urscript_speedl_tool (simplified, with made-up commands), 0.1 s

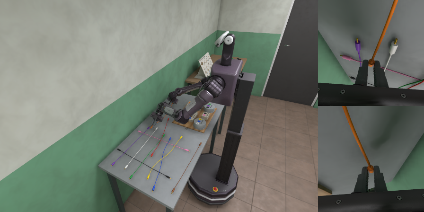R 112 1050 1632, 8 77 64, -87 -27 43, 11. L -107 1049 1240, -50 77 -41, 82 27 -50, 11. Base. Camera 1095, -2 56 83, 100 4 0

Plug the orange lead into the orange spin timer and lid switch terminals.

right: speedl(in_tool([-0.019, -0.006, -0.087, 0.02, 0.60, 1.16]), a=5)
right: rq_move(241)
left: speedl(in_tool([-0.032, 0.001, -0.092, -0.11, 0.63, -1.12]), a=5)
left: rq_move(255)
set_base([0.000, 0.000, 0.00])
